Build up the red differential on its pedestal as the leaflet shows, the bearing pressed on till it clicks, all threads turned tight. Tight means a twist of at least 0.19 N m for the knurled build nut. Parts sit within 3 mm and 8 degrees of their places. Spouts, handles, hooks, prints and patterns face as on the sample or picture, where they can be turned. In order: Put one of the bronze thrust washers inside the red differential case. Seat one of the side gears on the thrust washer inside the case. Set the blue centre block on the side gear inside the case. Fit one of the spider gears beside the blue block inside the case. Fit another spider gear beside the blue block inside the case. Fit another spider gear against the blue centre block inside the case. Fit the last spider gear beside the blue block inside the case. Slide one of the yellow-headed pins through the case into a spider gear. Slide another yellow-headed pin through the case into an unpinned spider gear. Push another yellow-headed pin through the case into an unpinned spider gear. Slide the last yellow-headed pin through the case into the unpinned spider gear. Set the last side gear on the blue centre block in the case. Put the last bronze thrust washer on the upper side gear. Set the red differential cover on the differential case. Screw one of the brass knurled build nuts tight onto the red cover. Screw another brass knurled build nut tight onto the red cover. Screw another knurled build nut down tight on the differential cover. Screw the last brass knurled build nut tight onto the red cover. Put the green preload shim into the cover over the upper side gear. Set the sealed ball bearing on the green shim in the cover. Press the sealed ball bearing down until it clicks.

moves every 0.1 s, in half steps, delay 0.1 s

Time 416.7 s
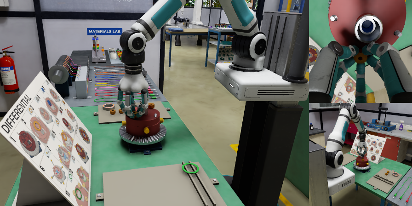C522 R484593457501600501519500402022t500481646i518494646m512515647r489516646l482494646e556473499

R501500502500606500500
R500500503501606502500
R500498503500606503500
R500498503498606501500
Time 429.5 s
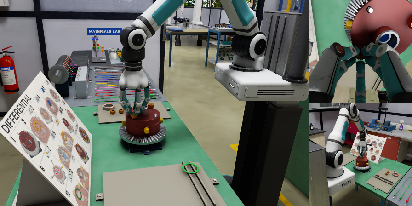C522 R483591457501600500591499458018t500483647i516495646m510513647r490514647l483494646e557472500

R502498503498394501500
R502498503498398501500
R501504502500430500500
R503512500
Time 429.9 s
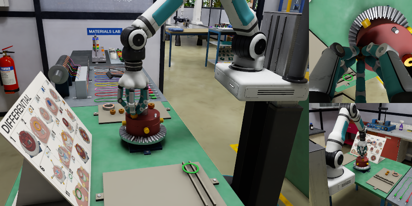C522 R483591457500600500595500530018t500483647i516495646m510513647r490514647l483494646e557471500

R501510502500528500500
R502506503500576500500
R501508502500602500500l500500501
R501508502500608500500m499501500r499500500
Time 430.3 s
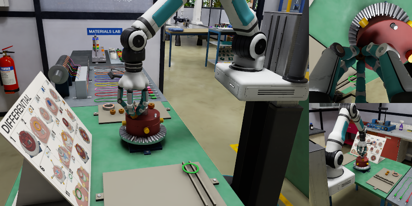C522 R484592457500600500600500502018t500483647i516495646m511513647r491514646l483495646e556472499

R502506503500608500500l500500501
R502506503500608500500r498499501
R501506502500608500500
R501506502500608500500t500500499
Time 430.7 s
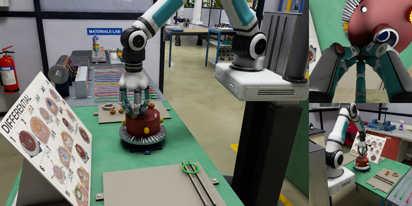C522 R484592457500600500573500432018t500483647i517495647m511514646r491514646l484495646e557472499

R501506502500610500500i499500500m498501500
R502506503500610500500
R502506503502608499500
R502506503502608499500r497500501l499501501
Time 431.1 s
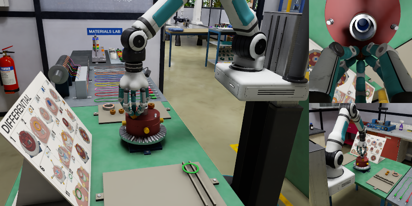C522 R484592457500600500504500400018t500483646i517495647m511514646r491514646l484494646e557472499

R501508502500608500500t500500501
R502506503500608500500
R502506503499608498500i499500500m498502501l498501501
R502506503499610498500r498501501
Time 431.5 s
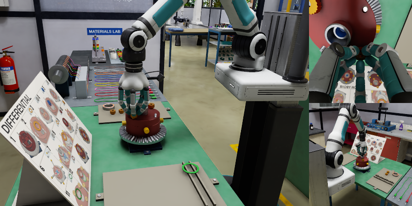C522 R484592457500600500433500426018t500483647i516495647m510514646r490513647l484494647e557472499

R502506503500610500500
R502506503500608500500l499501501
R502506503500608500500
R501506504500608500500
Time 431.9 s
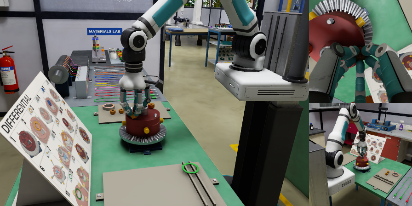C522 R484592457500600500400500494019t500483647i516494647m509515647r489514647l484495647e557472499

R501508502500608500500l498501500
R501508502499608498500
R502506503499608498500t500500499m500500499
R502506503500610500500m500499499r500500499
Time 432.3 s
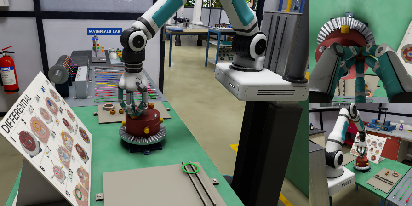C522 R483592457500600500425501566019t500483647i516494647m509515647r488514647l483495646e556472499

R502506503500610500500
R502506503500608500500i500501499m501499500r501500499
R502506503500608500500l500500501
R502506503500608500500t500499500i499502499
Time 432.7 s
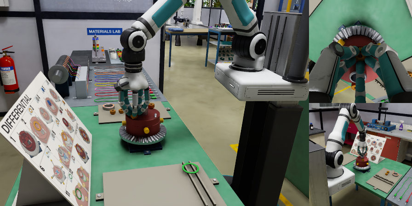C522 R483592457500600499493501600019t500483646i516494646m510515646r489515647l483496646e556472499

R502504503500608500500t500503499i495503498m497495498r503495498l505500498
R502506503502608499500t500504498i492503496m496493496r505493496l508501496
R502506503502602499500
R502506503500566500500
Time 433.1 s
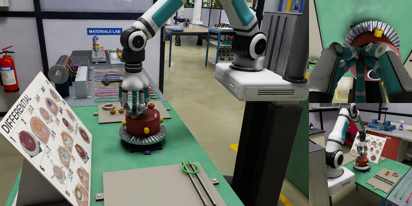C522 R483592457501600500564500577016t500485645i515494646m509513646r490513646l484496646e556472499

Rt500503499i493503497m496494497
R501506502500506500500i492504496m495494496r504494496l508502496
Rt500503498i491504495m495493495r505493495l509502495
Ri490504495m495492495l510502495
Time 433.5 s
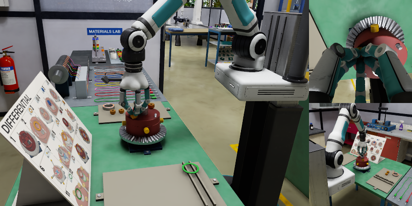C522 R483592457500600500578500563013t500487644i514495645m509512645r491513645l485496646e556472499

Rt500501499i492504496m496494496r505494496l508502496
R501498502
R501490502500494500500t500502499i491504495m495492495r505493495l509502495
R501490502500458500500t500503499l510502495
R501490502498420501500t500502499m495493496r505493496l509502495
R501490502498400501500t500494504i503500501m502502502r499502502l499500501
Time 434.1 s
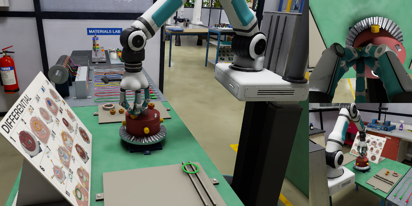C522 R484592457501600500569499572012t500488643i514495646m508512645r491512645l485495646e557472499

R501490502498394501500t500494504i503499501l498500501
R504496502500394500500t500495503l497500502
R502500503500394500500i502499501r499502501
R501500502500394500500
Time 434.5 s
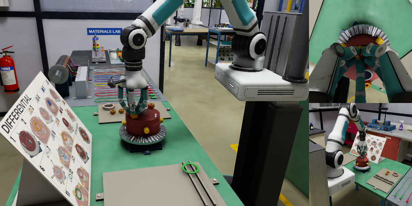C522 R484591457500600500501500600017t500484647i516495646m510514647r490513646l484495646e557471500

R501498502500394500500
R502498503500394500500
R502498503498394501500
R502498503498394501500
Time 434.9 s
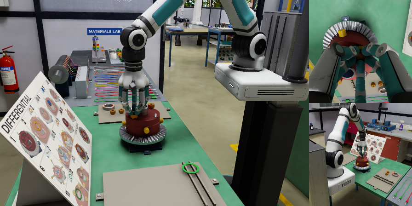C522 R483591457500600500438500578018t500483647i517495647m510514647r490514647l483495647e557472499

R501498502500394500500
R501500502500394500500
R501500502500394500500
R502498503500394500500
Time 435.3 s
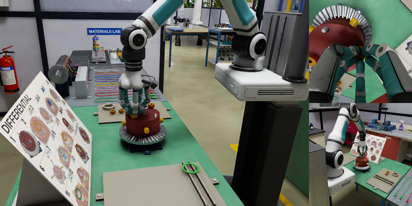C522 R483591457500600500400500503018t500483647i517495647m510514647r490514647l483495647e557472500

R502498503500394500500
R502498503500396500500
R501498502500396500500
R501498502500394500500
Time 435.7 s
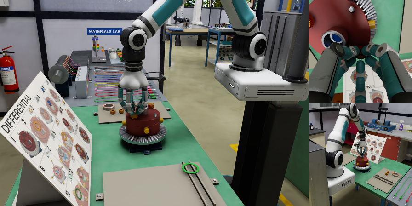C522 R483591457500600500427500432018t500483647i517495647m510514647r490514647l483495647e557472500

R501498502500394500500
R501498502500394500500
R503498500500394500500
R504498502498394501500
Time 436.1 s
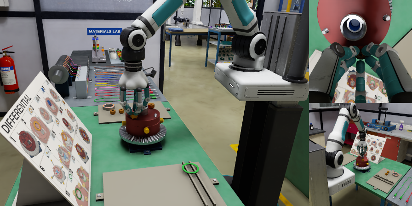C522 R483591457501600500495500400018t500483647i517495647m510514647r490514647l483495647e557472499

R502498503498394501500
R501498504500394500500
R501498502500394500500
R501498502500394500500
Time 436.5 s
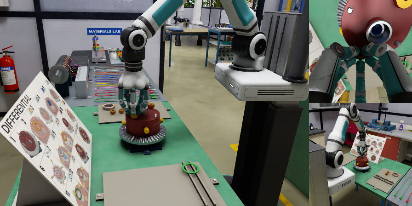C522 R484591457500600500567500426018t500483647i517495647m510514647r490514647l483495647e557472500

R501498502498394501500
R501498502498394501500
R502498503500394500500
R504500502500408500500
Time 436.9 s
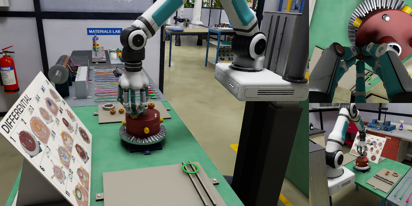C522 R483591457500600500600500494018t500483647i517495647m510514647r490514647l483495647e557472500

R503506500500446500500
R501510502500494500500
R502508503500550500500
R502508503500588500500
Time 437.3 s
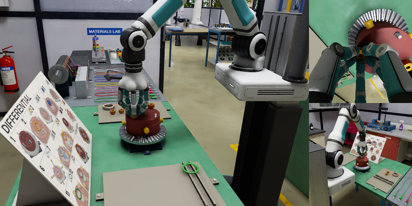C522 R484592457500600500594500534018t500483647i516495647m510514647r490514646l484495647e556472499

R502508503500604500500m500500499
R502506503500608500500
R502506503500610500500t500499500
R502506503500610500500l500499499
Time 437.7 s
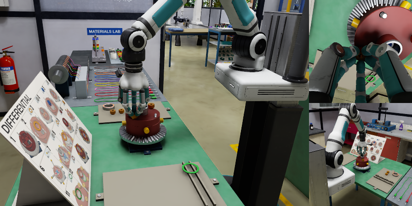C522 R484592457500600500594500467018t500483647i516495647m510514646r490514646l484495647e556472499

R502506503500608500500
R502506503502608499500r499500501l500499500
R502506503502608499500
R502506503500608500500r498500501
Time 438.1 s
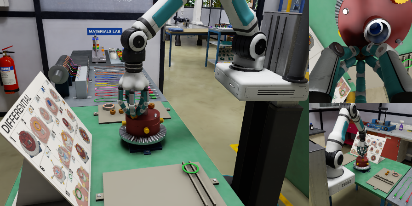C522 R484592457500600500544500410018t500483646i516494647m511514646r491514646l484495646e556472499

R502506503500610500500
R502506503500610500500m499500501
R502506503500608500500t500500501
R502506503500608500500
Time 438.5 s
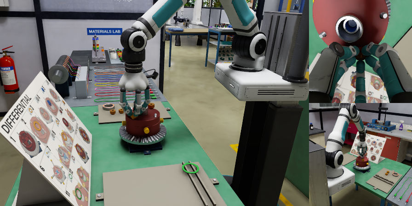C522 R483592457500600500467500405018t500483646i517494647m511514646r490513646l484494646e556472499

R502506503499608498500i500501500
R502506503499608498500m499500500r498501501
R502506503500608500500
R502506503502610499500
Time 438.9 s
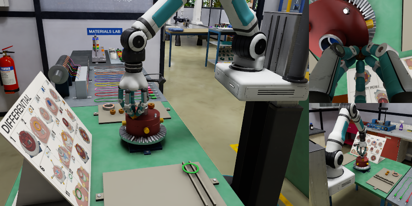C522 R483592457500600499411500455018t500483647i516494647m510514647r490513646l484494647e556472499

R502506503500610500500
R502506503500608500500
R502506503500608500500t500500499i500501500r499502501
R502506503500608500500l501501500
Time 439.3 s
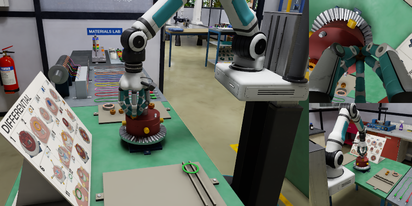C522 R483592457500600500405500531018t500483647i516494647m509514647r490513646l483494647e556472499

R502506503500608500500m501500500
R502506503500608500500
R502506503500610500500
R502506503500610500500i500502500
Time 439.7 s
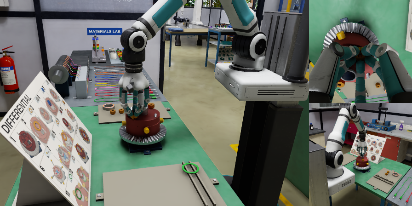C522 R483592457500600500453500588018t500483646i516494646m510514647r490514647l483495647e556472499

R502506503500608500500m500501500
R502506503500608500500
R502506503500608500500t500500501l502497500
R502506503500610500500m498502500
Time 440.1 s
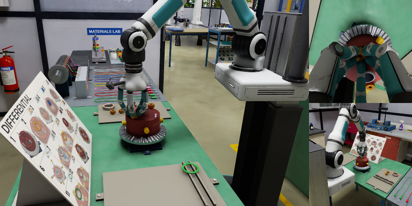C522 R483593457500600500529500596019t500483646i516495647m511513647r490516647l482498647e556472499

R501506502500590500500r498498500
R501506502500550500500t500501500l502495500
R502504503i500502500l503494500
Rm497500499r499497499
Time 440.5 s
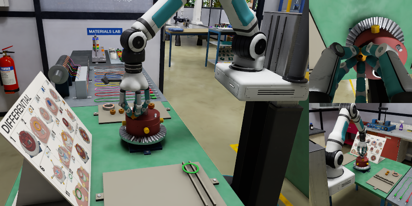C522 R483593457500600500577500564021t500482647i516494647m512514647r489516648l483499646e556472499

Rm496500499r499496499l503493500
R502502503500498500500t500498499i503502500m498502499r498499499l500491500
R502494503500490500500t500494499i507501500m500506499r496502499l496489500
R502492503504472499500t500494499i508500500m502506500r496503499l495490500
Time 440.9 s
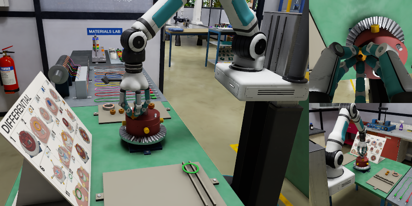C522 R484593457500600500576500565022t500481647i517494647m510516646r488515647l483494647e556472499

R501492502507446500500t500496500i505499500m503503501r498503500l495498500
R502496499509424498500t500499500i501498500m503500501r500502500l497503500
R503498500509412496500l499505500
R503498500511408494500
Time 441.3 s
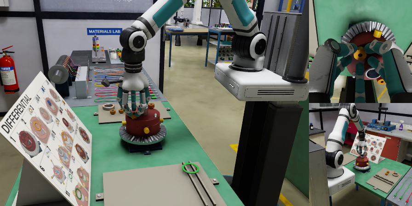C522 R483592457500600505542495591031t500476646i523494647m513519647r486518646l478490646e556473498

R503498500511406494500
R501498502511408492500
R501498502512412489500
R503500500509424488500
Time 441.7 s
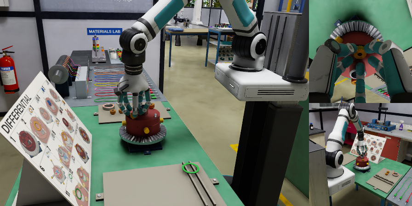C522 R483592457499599514475487596031t500476646i523493647m514519647r486518646l478493646e556474496

R503500500506440491500
R501500502505454494500
R501500502505462494500
R501506502504472495500
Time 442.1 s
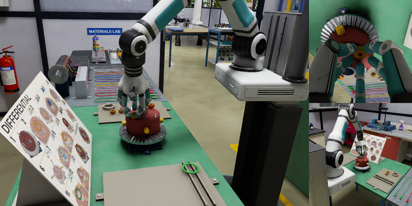C522 R483592457499598518437485576031t500476646i523493647m514519647r486518646l478493646e555475494

R501514502502484496500
R502516503502494499500
R502510503
Rt500503500i497501500m498497500r502498500l502501500
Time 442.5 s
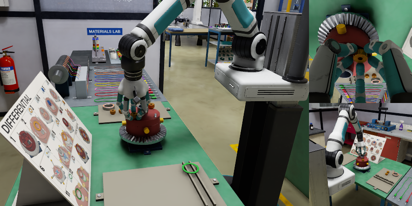C522 R484595457499598520429485569031t500476646i523493647m514519647r486518646l478493646e554477493

Rt500505500i495501500m497496500r503497500l504502500
Ri495501500m497496500r503497500l504502500
Rt500499500i497501500m497495500r503496500l505502500
Rt500501500m499499499r500499500l501500500
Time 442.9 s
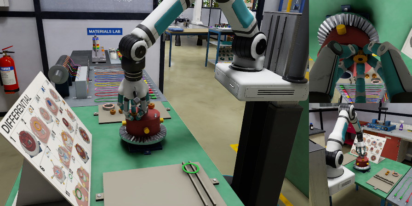C522 R484595457499598520429485569024t500479647i520494647m512516648r488516647l481494647e554477492

Rt500511495i485505492m491488492r508489493l514504493
Rt500521488i472509480m483477480r516478481l527509481
Rt500528481i463512469m478469470r522470471l536512470
Ri464512471
Rt500521487i471510479m483474478r518476479l530508478
R501494502500506500500t500518489i475508483m486477482r516479482l526506482
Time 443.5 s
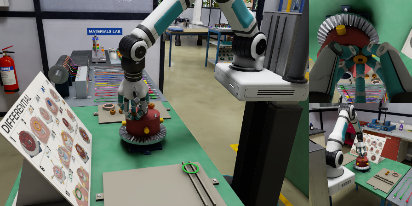C522 R484596457499598520429486569020t500482645i517494646m509515646r489514646l482496646e554477492

R501496502500522500500
R501496502500536500500i475509483
R501496502501540502500t500521487i471511479m483475479r517475479l529506479
R500496503501540502500t500523485i469514476m480473475r517472476l533506476
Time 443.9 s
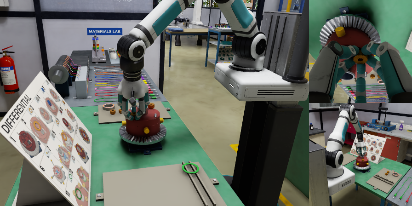C522 R484595457502598519440486578020t500481646i517493646m511514646r491515646l482497646e553478492

R500496503500542500500t500526483i466515472m477471472r518470473l536505472
R498496501500542500500i466516472
R498496501500540500500m477472472r517469473
R498496501500534500500i467517472l536504472
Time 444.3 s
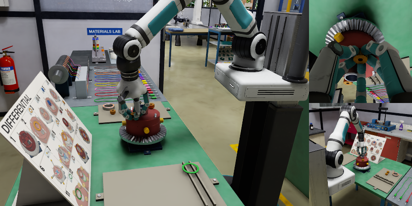C522 R484595457508598518465486593020t500482646i517492646m511513646r492515645l482497646e551479493

hold
Ri468520472m474474472r513468473l536502472
hold
Ri469521472r512467473
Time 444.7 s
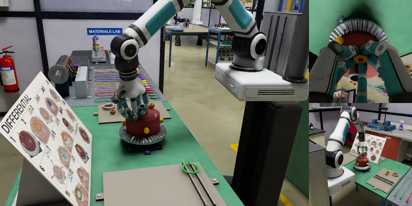C522 R484595457510598517478486597020t500482646i517491646m513512646r494516645l483497646e550480493

R501496502500510500500
R500496503500522500500
R500496503500526500500i467519472m473475472r511466473l536502472
hold
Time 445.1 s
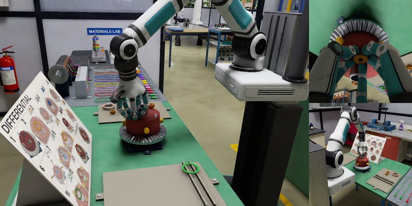C522 R484595457512598516484486598020t500482646i517493646m513512646r494516645l483497646e550480493

Rt500526482i468521472r509464473l536501472
hold
hold
Rt500515491i480513486m484484487r509479486l522503487
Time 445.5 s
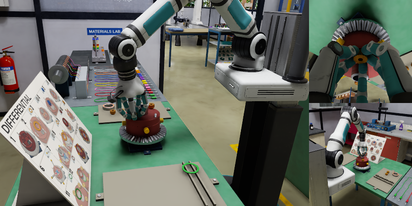C522 R484595457513598516489485598020t500482646i517493646m513512646r495516645l483496646e550481493

Rt500501499i498501499m498498499r501498499l502500499
Rt500499500i500499500m500501500r500501500l499500500
Ri500501500r499501500
Rt500500499i500501499m500501499l500499499
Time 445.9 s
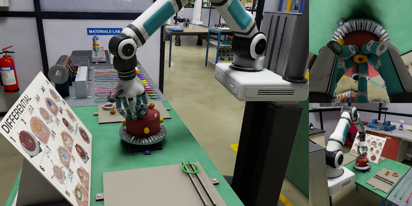C522 R484595457513598516490485598023t500480646i519491646m514513647r494518646l481497647e550481493

Rt500500499i501501499r499501499
Rt500499500l500499499
Ri501501500r499501499l501499499
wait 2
R500484500
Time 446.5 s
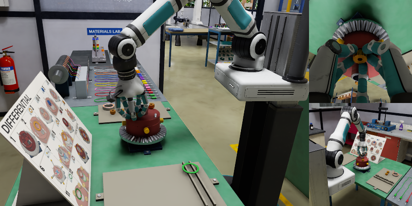C522 R483595457513598516491485599025t500478646i520492646m514514646r493518645l479495646e550481493

R499468498t500499499i501499500m501502500r498503499l500499499
R499454498497490500500i502499500l499499499
R499450506494478499500t500498500i503499500m502504501r496502501l497499500
R492460536492462499500t500498501i503500500m501504501r495501502l497498501
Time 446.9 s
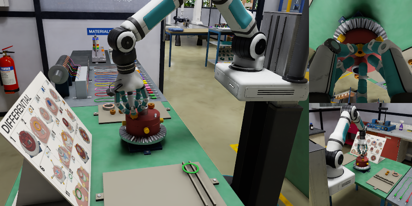C522 R483588456512598515486487598028t500477645i521492646m515515646r492521644l479494645e551479494

R484478572489448496500i502501501m500504501r495500502
R478498594489442496500t500499501
R473512600490444497500m499502500r498500500l499499501
R474520602490446497500
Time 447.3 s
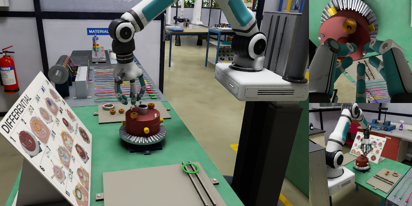C522 R479585471509599512451494587033t500475647i524492647m515519647r487521646l477493646e553474501

R476522601490448497500r499500500
R477524602492448499500
R477524602493448500500
R476524601493446500500
